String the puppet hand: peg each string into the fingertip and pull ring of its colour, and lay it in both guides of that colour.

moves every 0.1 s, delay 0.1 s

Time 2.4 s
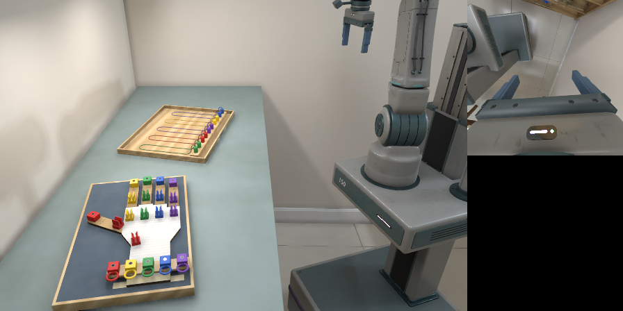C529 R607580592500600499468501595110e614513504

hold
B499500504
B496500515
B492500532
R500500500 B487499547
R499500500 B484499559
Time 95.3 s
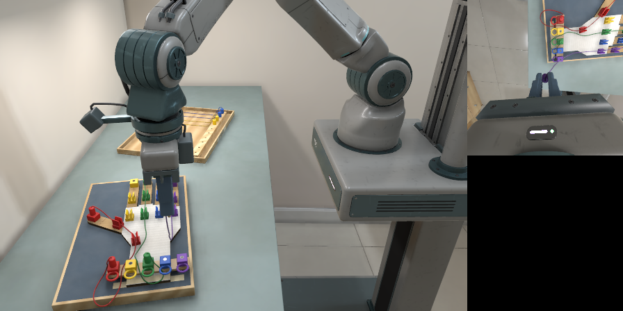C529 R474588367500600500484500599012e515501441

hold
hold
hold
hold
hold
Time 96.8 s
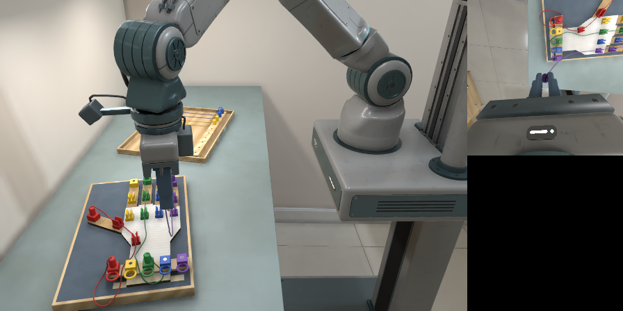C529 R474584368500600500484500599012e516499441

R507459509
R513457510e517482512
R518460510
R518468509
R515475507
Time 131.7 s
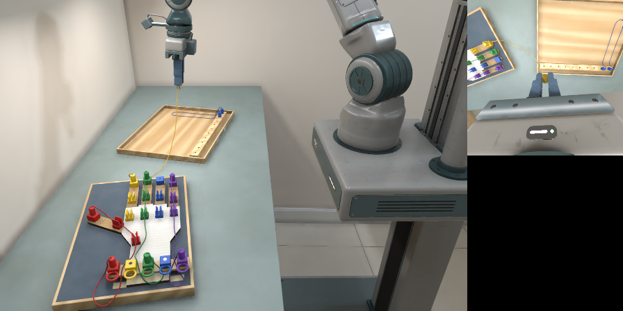C529 R460580503490599500509501600012e547487504

R480449465501494511500
R480449466501494510500
R480449466502494511500
R480450464502494511500
R481451461502495510500e504493483
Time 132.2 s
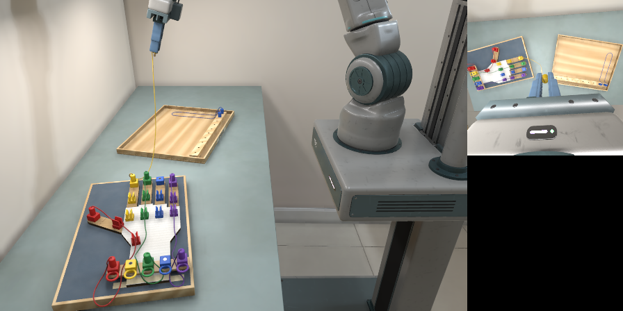C529 R449552485469595500498499600012e553479492

R483455458503495509500e500495484
R485459454503494508500
R489466447503494506500
R492473443502494504500
R496483439
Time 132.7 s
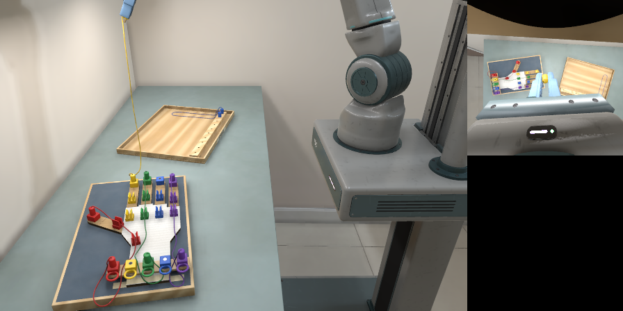C529 R441529460455589501488493599012e553476482

R501492437500499499500
R505501437500500497500e478506483
R508508437500500495500
R510516439500500493500
R512520440499500492500
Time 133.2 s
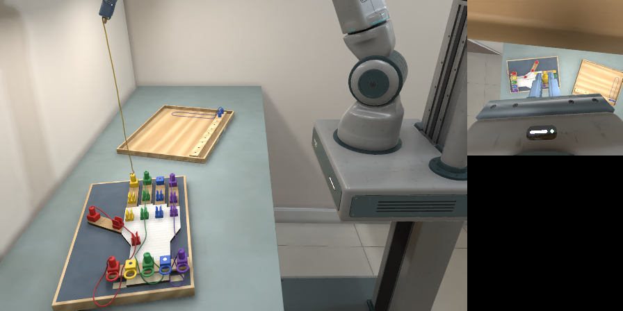C529 R442526427458591500485493599012e543478472

R513522440499500492500
R514522442500500492500
R514523442500500492500e470520471
R513525442499499492500
R510530449499500493500
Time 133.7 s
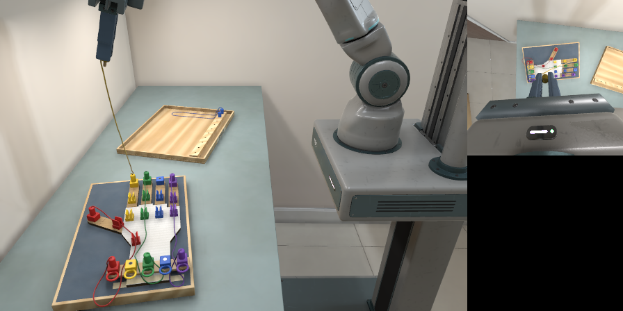C529 R450538395472596501485495599012e528486457

R508534458500500495500
R505537470500500497500
R503537480
R501531489
R500522494
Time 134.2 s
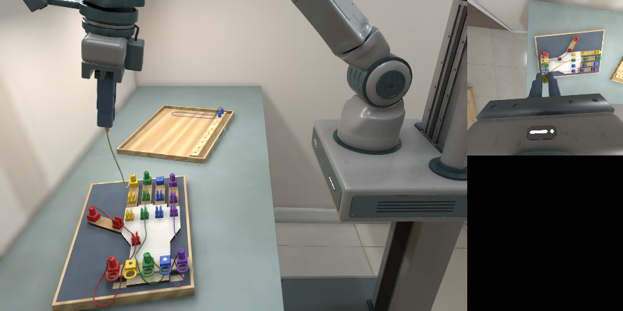C529 R454556374480598501484496599012e519496444

R500511498
hold
hold
hold
hold
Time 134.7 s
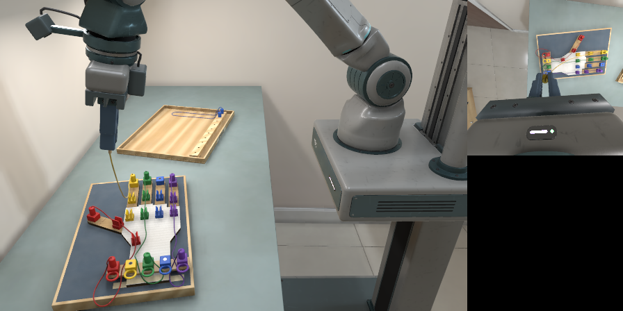C529 R454562373480598500484496599012e517497443

hold
hold
hold
hold
R500501500
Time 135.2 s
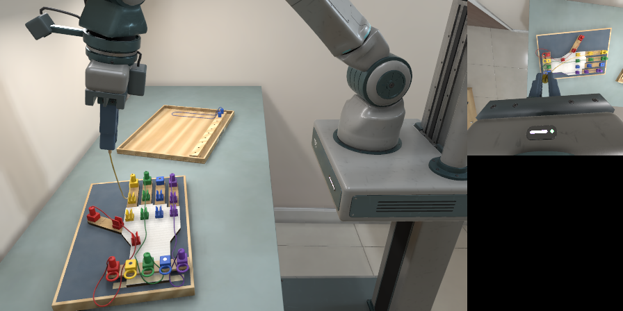C529 R454562373480598500484496599012e517497443

R499502500
R499505500
R499507500
R499508500e495504503
R499509499
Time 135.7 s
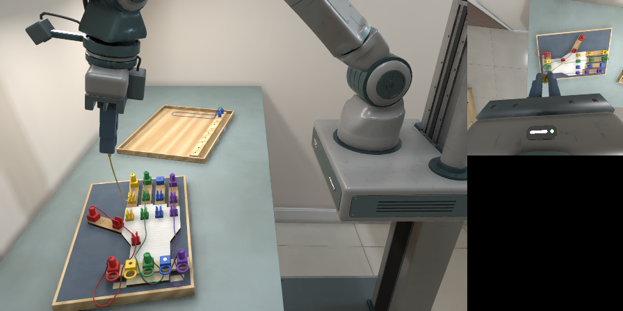C529 R454564372480598500484496599012e517498443

R497513499500500501500
R495516498500500503500
R494519498500500504500
R493520498500500504500
R494521496
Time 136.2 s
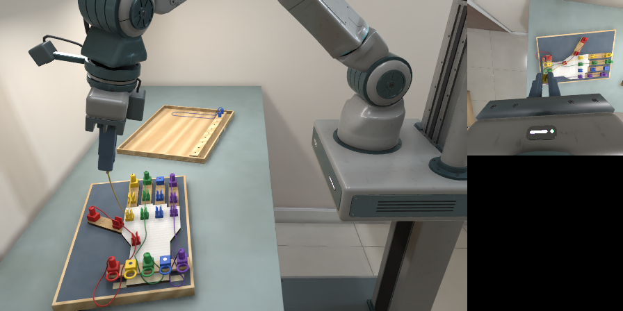C529 R452572372477597501484496599012e515500443

R495523495500500502500
R495525493500500499500
R496526492500500495500
R497521492499500495500
R498513495499500497500
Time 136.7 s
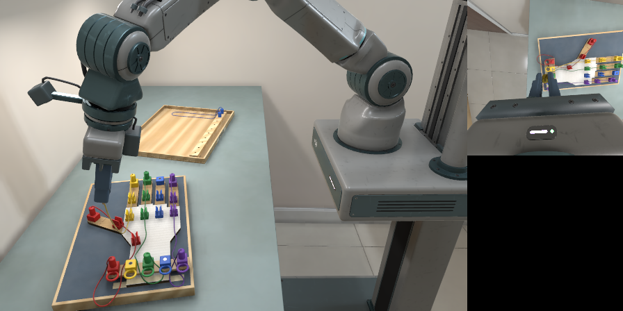C529 R449584368477597501484496599012e510506439

R500505499
R500501500
hold
hold
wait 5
R501506498501497498500
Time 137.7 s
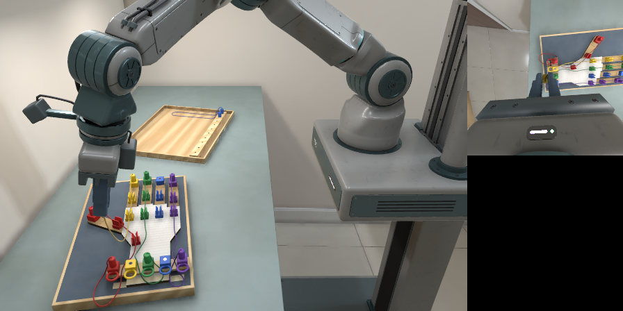C529 R448588367480598500484497599012e509509438

R502515494501494495500
R503529489501489492500e484528493
R504537486501485489500
R504539493501481489500
R504533501501478491500
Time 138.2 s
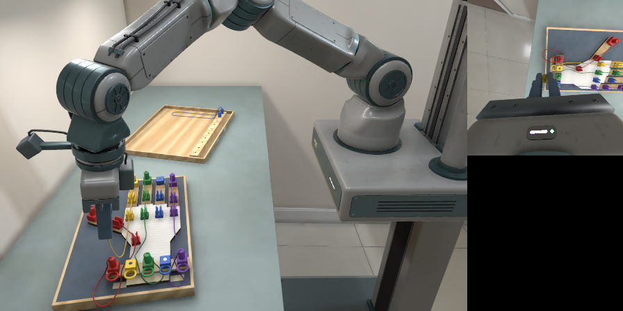C529 R450599363491600500469498595012e503520434

R503524512501476495500
R501516518501475498500
R501511522500475500500
R501511524500476500500e494500525
R500512524500482500500e494502523
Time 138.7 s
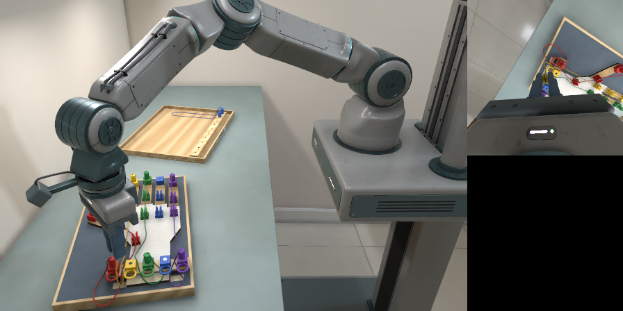C529 R451611369500600500431500572012e498527439

R499513521500489500500e495503518
R500513513
R500511504
R500507500
R500503499
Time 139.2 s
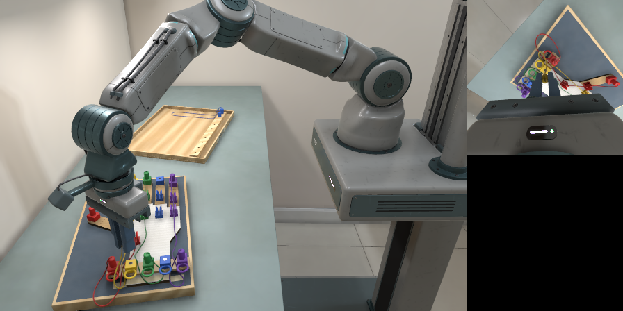C529 R451618378500600499419500558012e496528447

R500501500
hold
hold
hold
R500506502
R500513503
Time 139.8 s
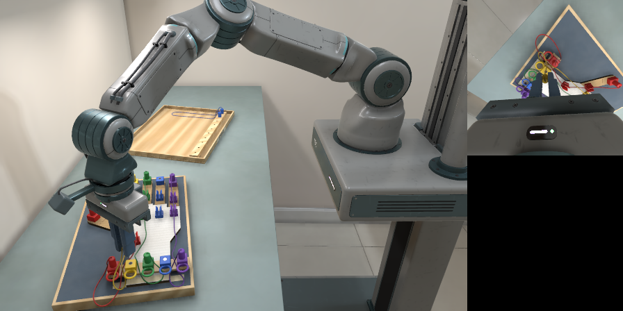C529 R451619377500600500419500558012e496529447

R500515503
R500512501
R500509500
R500506500
R500504500
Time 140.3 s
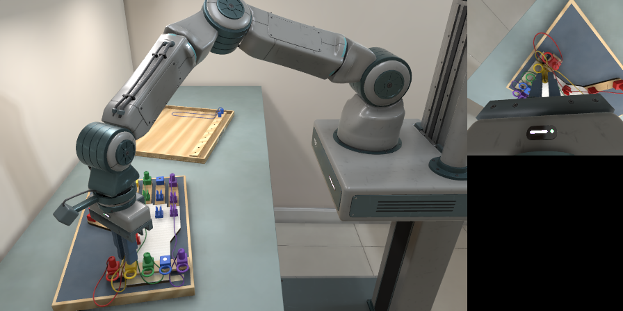C529 R451625378500600500419500558012e495532446

hold
hold
R500505500
R500508500
R499509500
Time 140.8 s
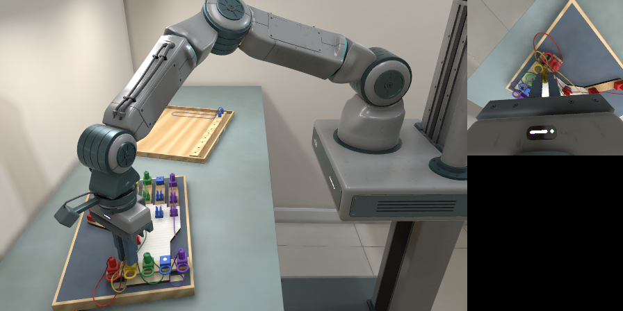C529 R451626378500600499419500558012e494532446

R499510500
R499510500
hold
R500503500
R500501500
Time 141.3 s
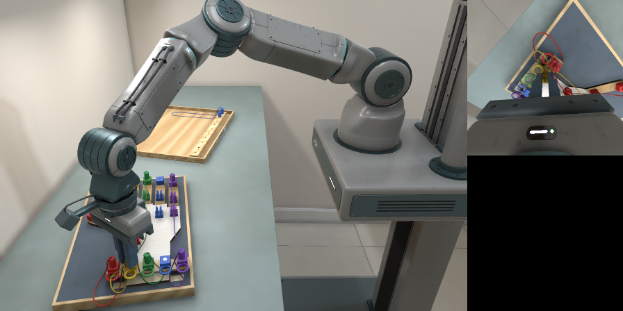C529 R451627378500600499419500558012e494533446

hold
hold
R500501501500500500512
hold
hold
hold
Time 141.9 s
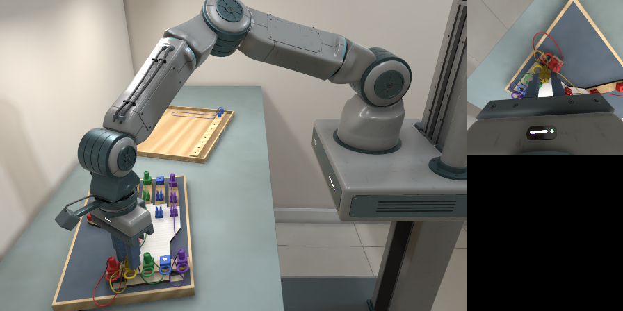C529 R451627378500600499419500558024e494533446

R500494500
R500485500
R500480503e502491504
R502481508e502490509
R504483519500501500500e504485519
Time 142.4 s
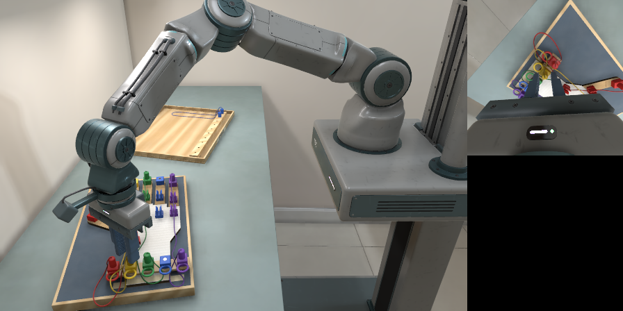C529 R451622378500600500419500558024e495530447

R507482535500503500500e507477530
R509485550500507500500e511473540
R511493559500510500500e513474544
R512500562500511499500e515478544
R512502563500511499500e518480543
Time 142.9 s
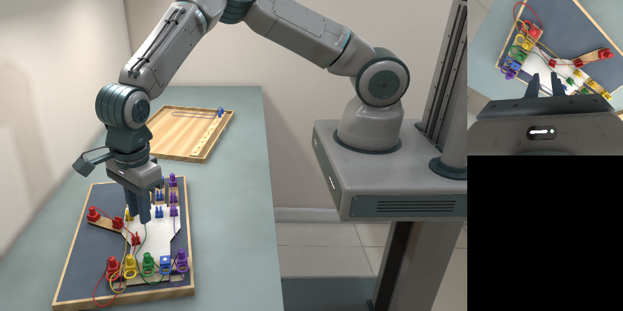C529 R455615399499600500425500566024e500518465

R512502563500512499500e520481541
R513502563501512500500e521483539
R512502563501511500500
R512502563500511499500
R512501564500512499500
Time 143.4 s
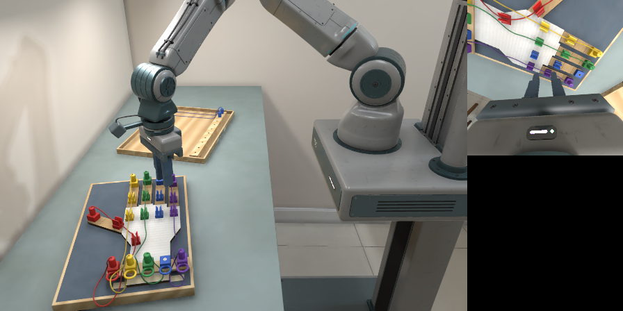C529 R461616433499600500440500580024e510508487

R512501563500512500500e526489532
R512501563500511500500e526492531
R512502563500511500500e526494529
R512502563501512500500e526495527
R512502563501512500500
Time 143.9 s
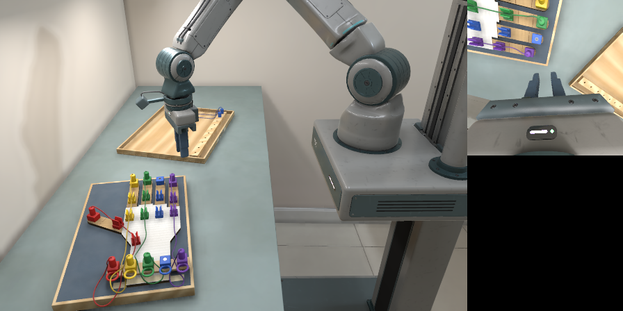C529 R467617467500600499459500591024e524502504

R513502563500511499500
R513501562500511499500
R512501563500512500500e525503523
R511501563500512500500e524505524
R512502563500511500500e522507522
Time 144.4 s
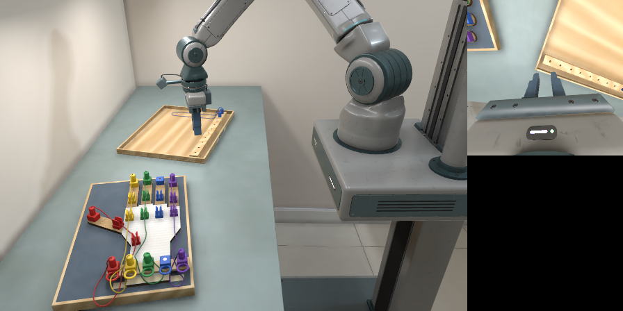C529 R473617501500600500480500598024e538502517

R512502562501511500500e520507520
R512502562501512500500e519509519
R512501563500512500500e517511519
R512501563500511500500e516513519
R512501563501511500500e514515518
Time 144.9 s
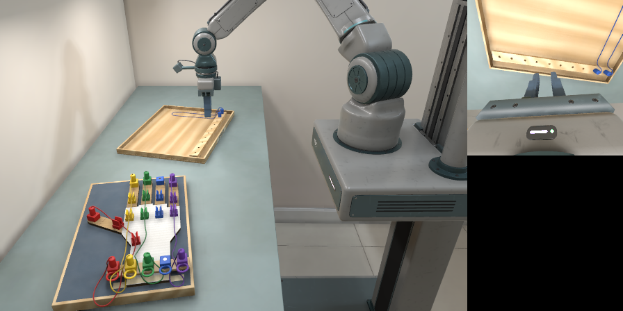C529 R479618535500600499501501600024e549506529

R512502561501511500500
R511504558500511500500
R509510546500509500500
R505520528501505500500
R501523512501502500500
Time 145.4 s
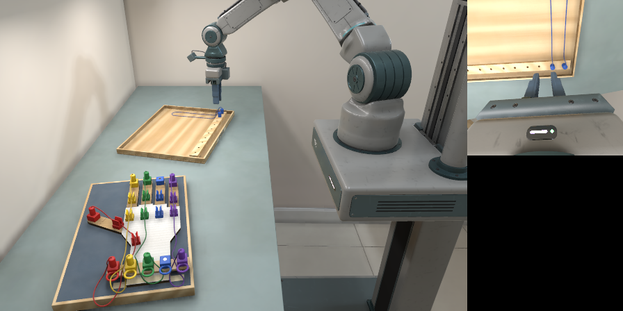C529 R484621566500600499521501598024e554516538

R500518503
R501510501
R500505499
R499502499
hold
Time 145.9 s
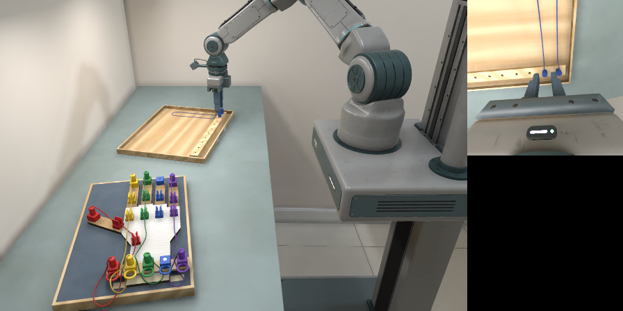C529 R485629570500600500523500597024e552521540

R500500500
hold
hold
R501506500e502506504
R502513500
R501515500
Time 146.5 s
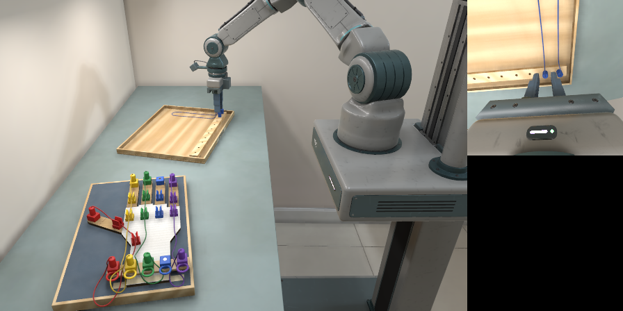C529 R485631569500600500523500597024e552522541

R500512499
R500507499
hold
hold
R500500500500500500477
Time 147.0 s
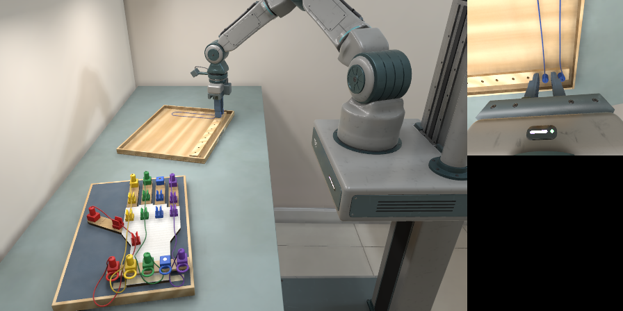C529 R485635569500600500523500597024e551525542

hold
hold
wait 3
R500492500
R500484500
R499483497
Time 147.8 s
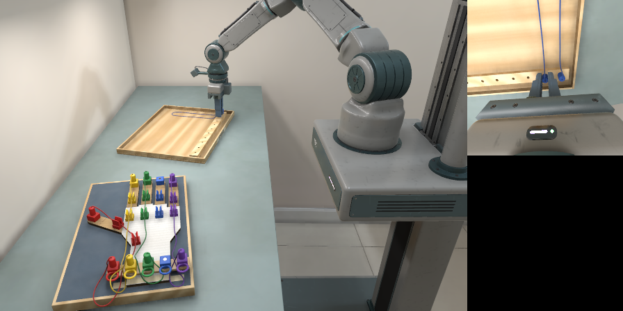C529 R485634569500600500523500597012e551524542

R498486491
R495483480
R492480468
R490484457e495478484
R488491452e492483485
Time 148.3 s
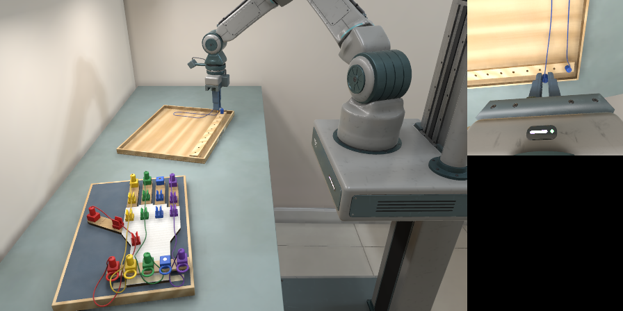C529 R483625561500600500523500597012e551515537

R490500460
R493506471
R496510486
R498511496
R500508500
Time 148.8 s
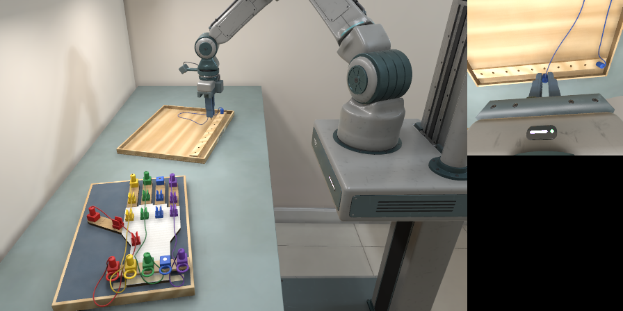C529 R479625543500600500523500597012e546511531

R501504500
hold
R500500500
hold
hold
R500500500
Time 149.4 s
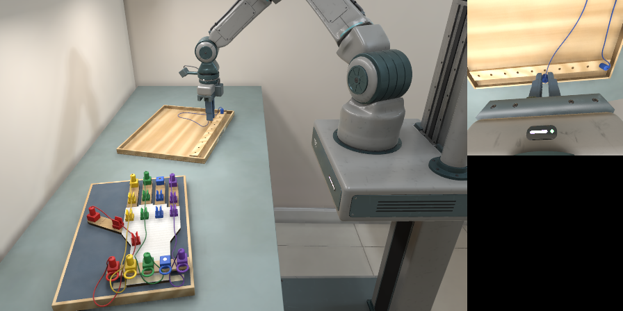C529 R479627543500600500523500597012e546512532

hold
R500501500
R500505500
R500510499
R499512499
R499512499
R500510500
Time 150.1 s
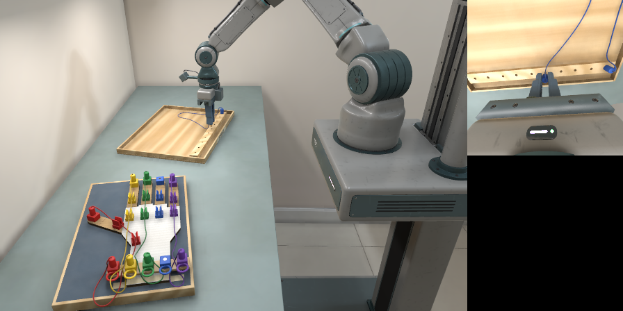C529 R479631543500600500523500597012e544514532

R501509501
R500507500
R499504500
hold
R500500500
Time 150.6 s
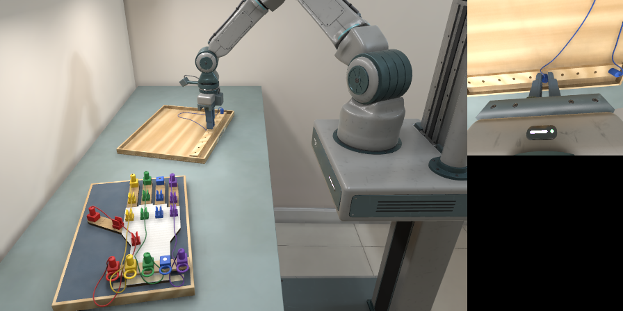C529 R479635543500600500523500597012e543516533

hold
hold
R500500500500501500512
hold
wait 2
R500495500
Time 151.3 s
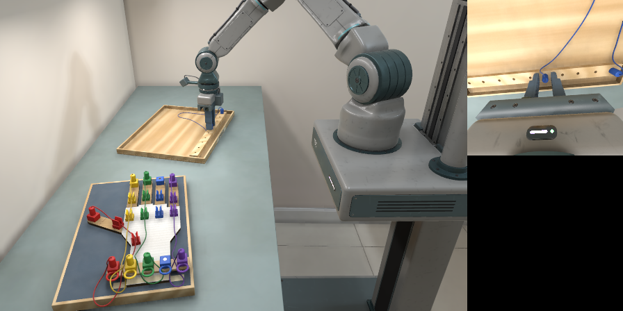C529 R479635543500600500523500597024e542516533

R500486500
R501482503
R503486509e511496503
R506489523
R510489538
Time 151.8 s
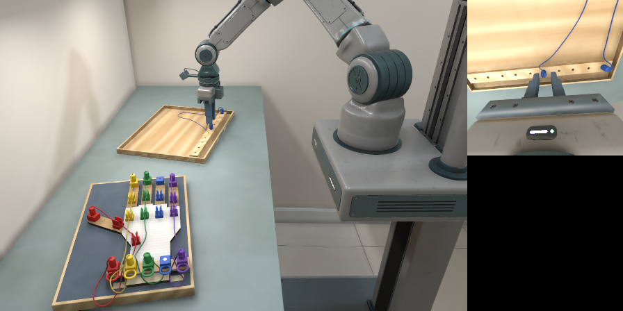C529 R479629545500600500523500597024e545513533

R513490550
R515493557
R513497554e514519517
R511502543
R507507526
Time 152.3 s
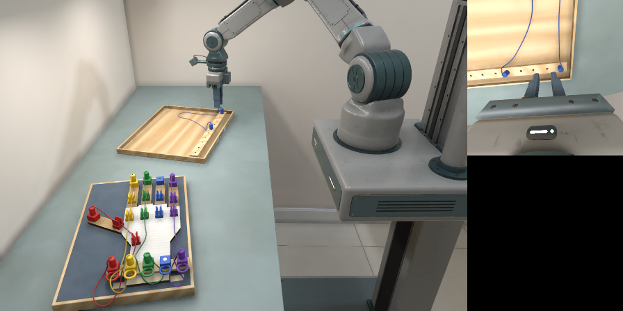C529 R485625571500600499523500597024e553519540

R503510511
R500509502
R500506500
hold
hold
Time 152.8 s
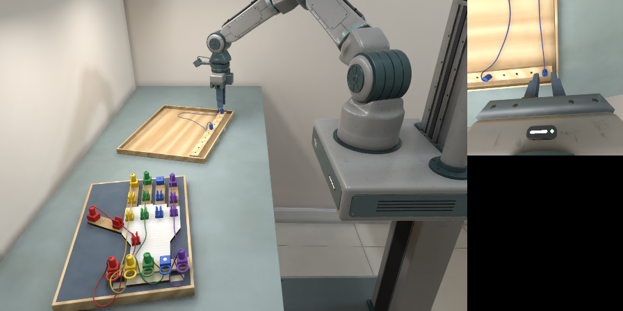C529 R487629578500600500523500597024e554524543

R500500499
hold
hold
hold
R500506500500499500500
R499513499
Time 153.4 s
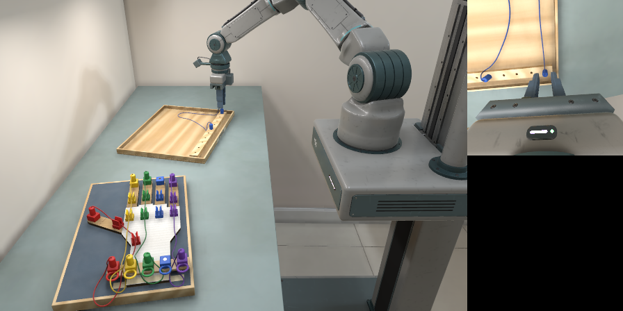C529 R487629577500600500523500597024e554524543

R499515499500499500500
R500512500
R500507500
hold
hold
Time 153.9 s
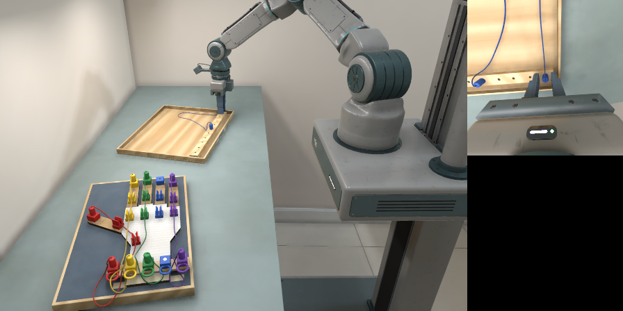C529 R487635577500600500522500598024e552528544

R500500500500500500477
hold
hold
hold
hold
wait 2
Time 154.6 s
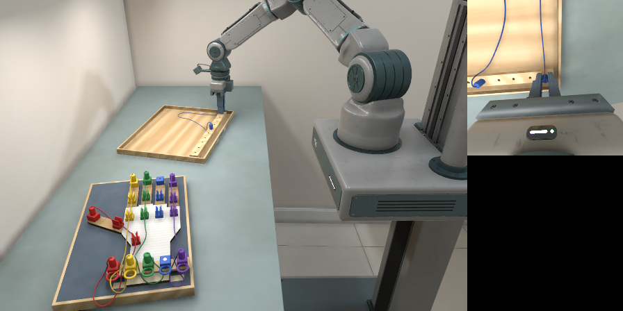C529 R487635577500600500522500598012e552528544

hold
R500492500
R500484499
R499481495
R498481489
R494473478e503479490
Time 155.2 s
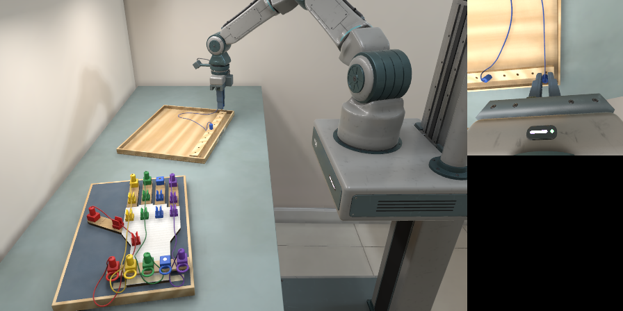C529 R487629576500600500522500598012e553524543

R489466466500499500500e502473485
R485473453500497500500e496473481
R482485443500495500500e490477480
R481494438499494500500e486481481
R481496437499494500500e483484481
